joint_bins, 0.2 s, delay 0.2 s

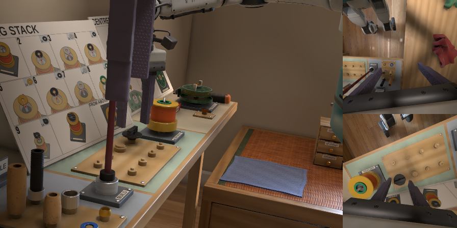R joints 88 44 -102 82 -89 77 -102, 528 -280 63, 0 0 -100, 65 76 0, 60. L joints 112 48 -97 100 106 -97 52, 454 238 265, 0 0 -100, 0 100 0, 128. Torso joints 356. Base. Camera 355 807 380, 8 -96 -26, -99 -11 10

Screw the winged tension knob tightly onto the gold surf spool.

125 128 127 127 127 125 127 120 128 128 128 128 128 128 128 255 128 128 128 128
